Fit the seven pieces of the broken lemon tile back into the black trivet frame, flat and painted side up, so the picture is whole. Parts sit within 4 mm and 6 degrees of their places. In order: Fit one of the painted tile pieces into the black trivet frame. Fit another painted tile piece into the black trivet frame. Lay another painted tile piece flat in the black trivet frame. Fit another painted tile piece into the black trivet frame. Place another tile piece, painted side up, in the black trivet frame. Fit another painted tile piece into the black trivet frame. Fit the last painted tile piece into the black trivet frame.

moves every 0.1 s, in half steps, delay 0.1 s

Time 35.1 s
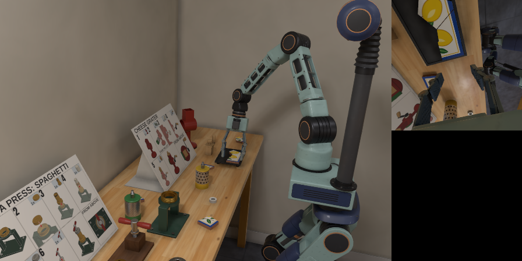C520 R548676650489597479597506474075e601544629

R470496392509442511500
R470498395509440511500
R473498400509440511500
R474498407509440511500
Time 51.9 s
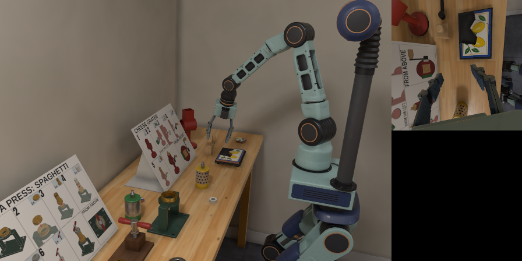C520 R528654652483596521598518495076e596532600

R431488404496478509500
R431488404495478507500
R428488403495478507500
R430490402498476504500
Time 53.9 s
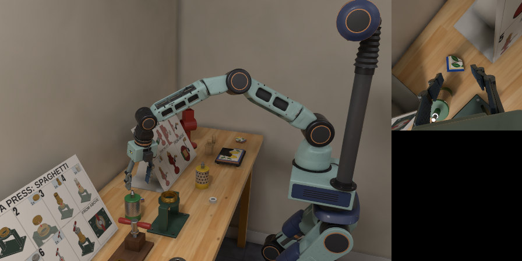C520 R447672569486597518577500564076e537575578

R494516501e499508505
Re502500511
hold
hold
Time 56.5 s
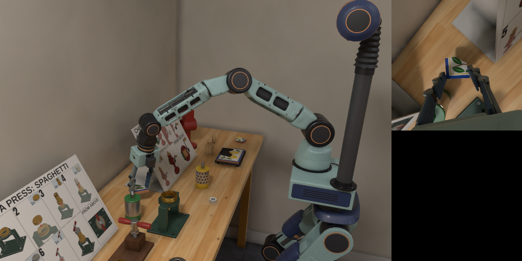C520 R451673570483597517578503563059e540570580

R586418506486522504500e583408528
R590422515483530507500e593410529
R590434536483536507500
R586448554483538507500
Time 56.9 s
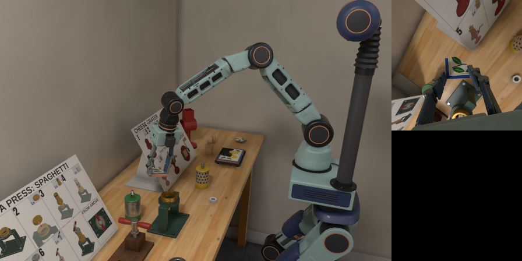C520 R470655571480597510586513549059e559548585

R581464573484540509500
R576474588484544509500
R567488596486548508500
R559498602489550509500
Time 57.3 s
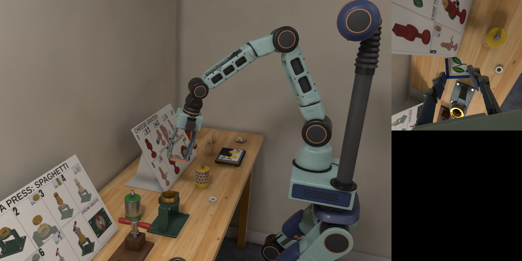C520 R488647586474597505595524519059e581535589

R557502603491550508500
R556502606491552508500
R555504604493552504500
R556504606493554500500
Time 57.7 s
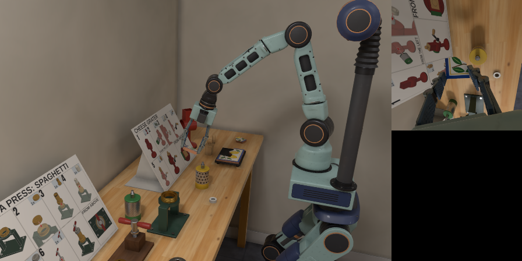C520 R501647608470595507593531480059e593531590

R555504604492554498500
R555504604494554497500
R557506603493554492500
R557506603493554488500e488510535
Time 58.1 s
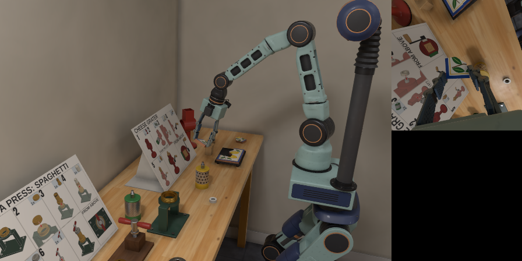C520 R513648632475596513577528442059e596530592

R555508604491554484500
R554512605492552482500
R553520604492550482500
R551526605492548479500
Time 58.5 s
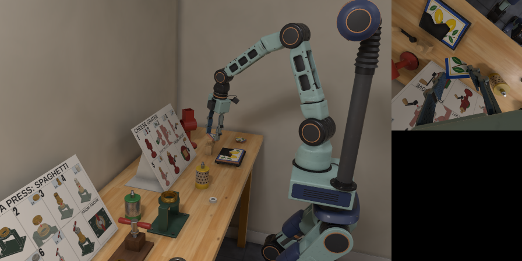C520 R525649655491599513549516414059e591533601

R546536600492546479500
R541546599494544478500
R536560595494540478500
R530568589496534481500
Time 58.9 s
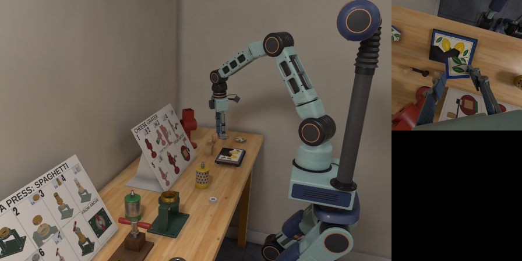C520 R536657677510599505517504402059e579545616

R524576578498530485500e460584571
R519576565500524488500e471580563
R513568543501514495500
R506552522502506499500
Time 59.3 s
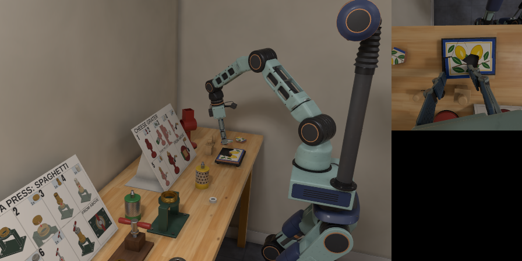C520 R542673694523597498494500400059e569563632

R502526508
R501508502502500499500
hold
hold
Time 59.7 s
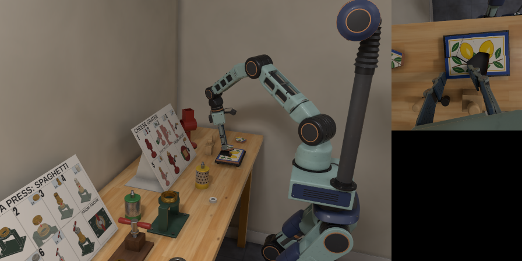C520 R543680697524597498491500400059e568569635

R497500499
R497502499
R499504498
R500506500
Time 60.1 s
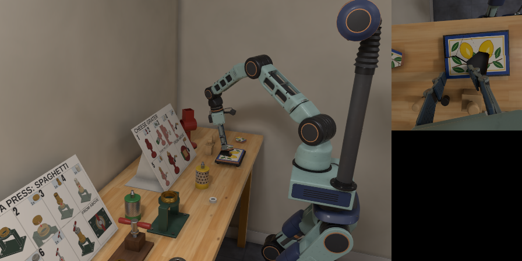C520 R542680697525597498491501400059e567569635

R502508499
R502508496
R502508496
R500506500
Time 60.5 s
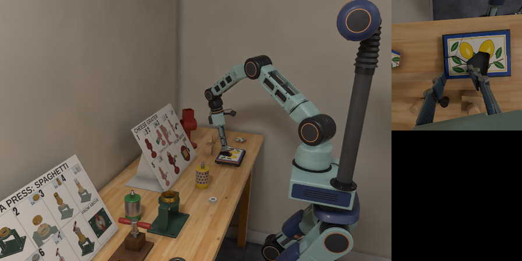C520 R543682697525597498491501400059e567569635

R499506503
R499504503
R501504502
hold
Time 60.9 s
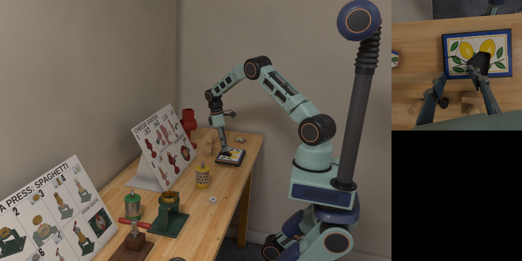C520 R543683697524597498491501400059e567570636

R500506500
hold
hold
R502502499
R503498498
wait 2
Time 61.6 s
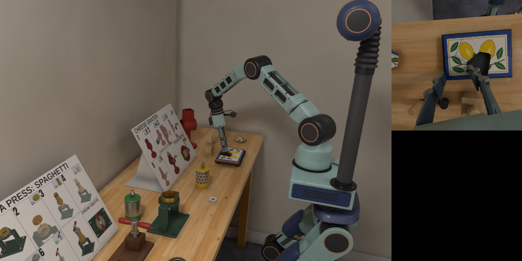C520 R543683697524597498491501400059e567570636

R499502503
R499504503
R500504500
R500504500
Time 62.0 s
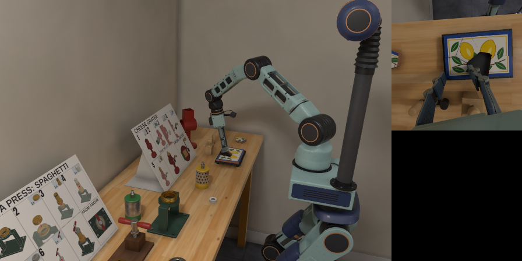C520 R543684697525597498491500400059e567570636

R500504500500502500500
hold
hold
R498500501
R499498503
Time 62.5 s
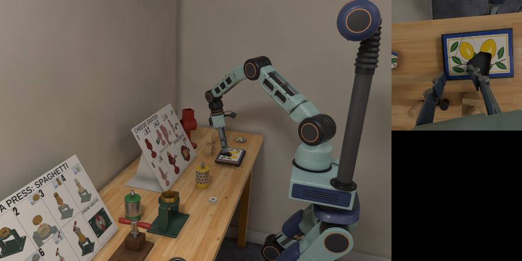C520 R543684697525597498490501401059e567570636

hold
R498500501501502502510
R500500500501502502507
hold
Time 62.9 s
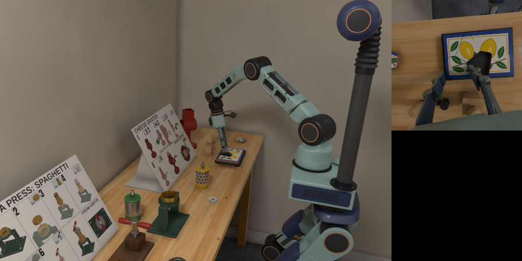C520 R543684697524597498489501401066e567570636

hold
R500498500
R500484500
R502470503501500502508
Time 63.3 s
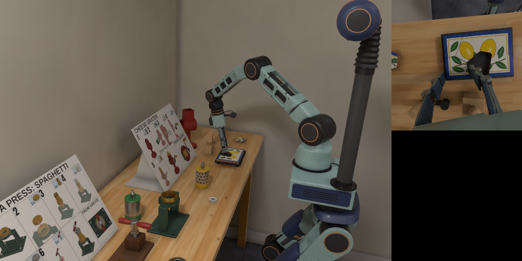C520 R543683697524597498489501401067e567569636

R512462521508508509500
R524464542518516520500
R531474558524522530500
R533486566528528537500
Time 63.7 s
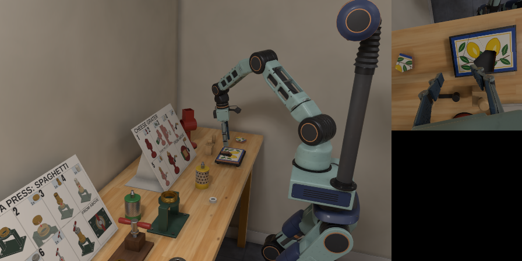C520 R546676704514599506481508402075e572563634

R540492574527536535500
R546494580523544533500
R552498590511550524500e543512535
R556500597499552519500
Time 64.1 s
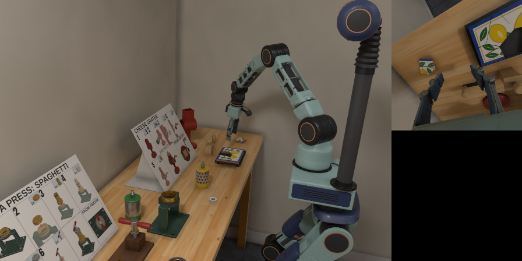C520 R556674720493597523450517415075e583556635

R551504593489548518500
R548506583489540518500
R537512564495526515500
R523516540499514510500
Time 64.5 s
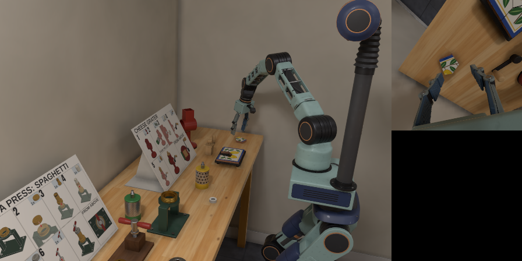C520 R567675740488597519424503435075e591567648

R510512517500506504500
R502504503501502502500
R499500498
hold
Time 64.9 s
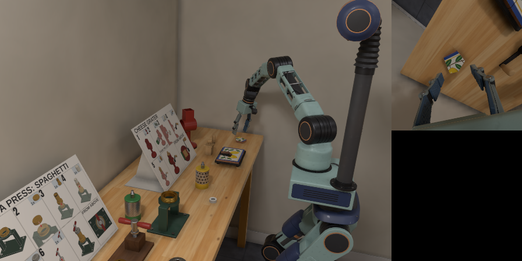C520 R569677743485597519421500439075e594571652

R500504500
R500524500
R499546498500498500500
R499548498
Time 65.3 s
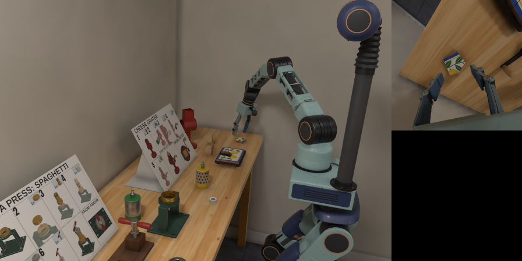C520 R569681743486597519421501439074e594572652

R500532500
R500518500
R500506500500500500460
R500502500500500500460
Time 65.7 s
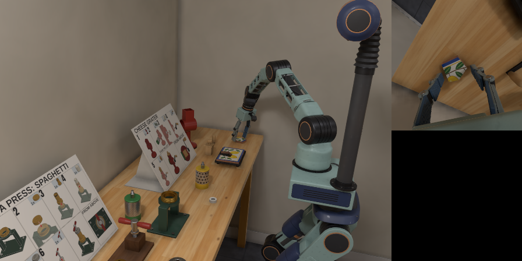C520 R569687743485597519421500438075e593576654

R500502500500500500460
R500502500500500500460
R500500500500500500460
R500500500500500500490
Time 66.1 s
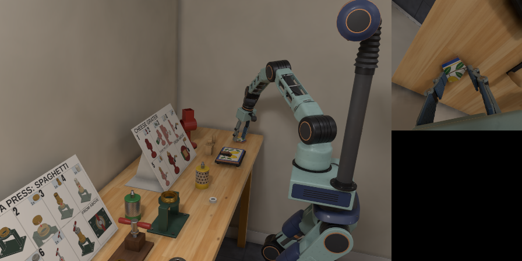C520 R569687743485597519421500438057e593576654

R500500500500500500490
R500500500500500500490
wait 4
R497482495502494499500
R495464487502488496500
R489460472504470491500
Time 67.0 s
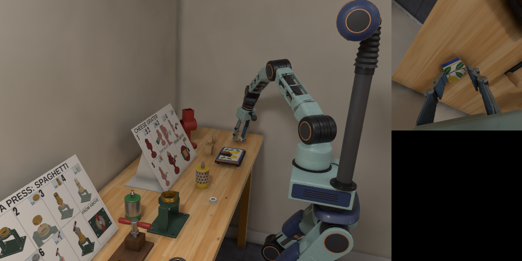C520 R568685742485597520423501436056e593575654

R484472461505452485500
R482482457509444483500
R482486457511442482500e503462473
R483490459512440484500
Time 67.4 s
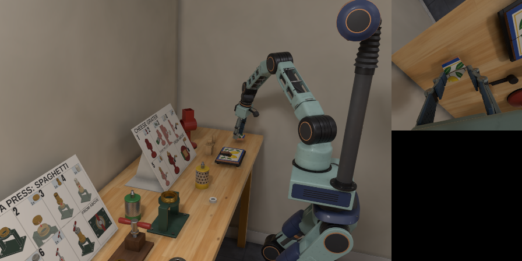C520 R565679734489597521451513414056e592566648

R485492462512440484500
R486494464511442487500
R485494465511442487500
R487494469513442486500
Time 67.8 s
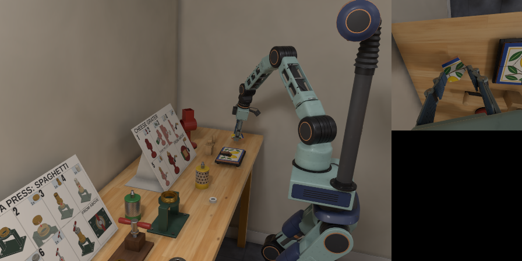C520 R562678725489596525496525403056e594559642

R487494469513442486500
R487496469511442487500
R488496470510442485500
R488496470510440485500
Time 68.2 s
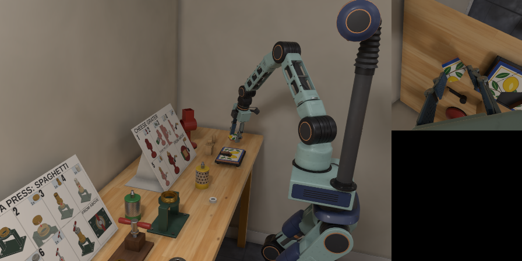C520 R559677719488595530541532414056e596554638

R487496469509440483500
R488496468508440482500e517488493
R487498469506440483500
R488498470503442482500
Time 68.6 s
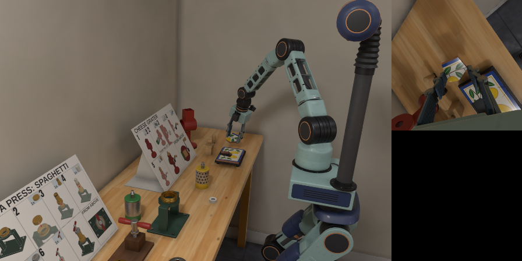C520 R556676712487594530578529445056e598551636

R488498470500442479500
R488498468497442479500
R488498468495442480500
R488498468492442479500
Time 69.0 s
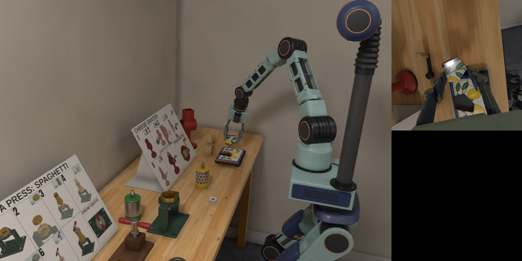C520 R553676705489596524598515485056e601550636

R488498468490444478500
R488498468487444477500
R488500468484444477500
R486502467481442479500e494528526
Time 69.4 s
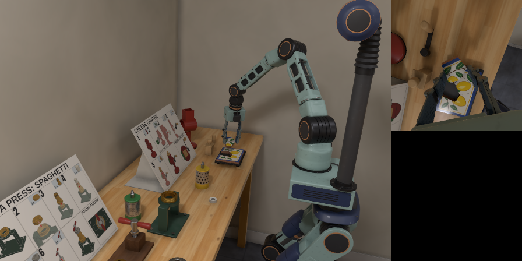C520 R551675698498599513596499528056e601552638

R486502464479446480500e491532528
R488502463477446481500
R485502462476446482500
R484506461475448484500
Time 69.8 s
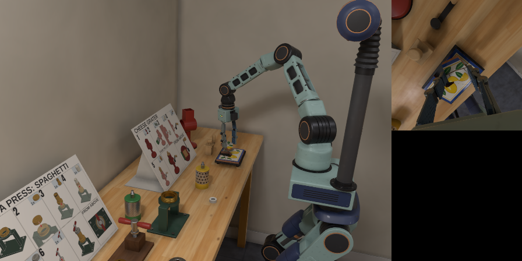C520 R548676690511599498575493565056e599558644

R486512460477452488500
R488518468484464493500
R493522481489476497500
R497514490495486499500
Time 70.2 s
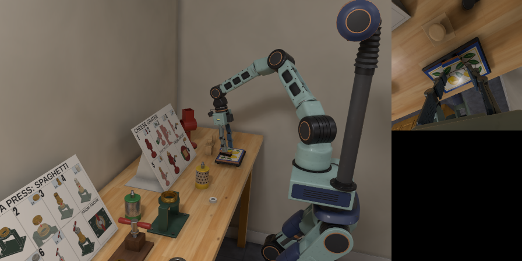C520 R545679682521597488549500587056e593567648

hold
hold
hold
R502502503501500502500
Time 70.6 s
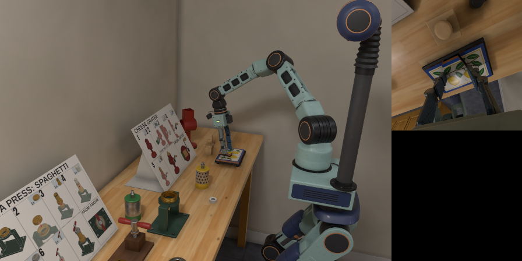C520 R545680682522597489547500588056e592567648

R502504503
R502502503
hold
hold
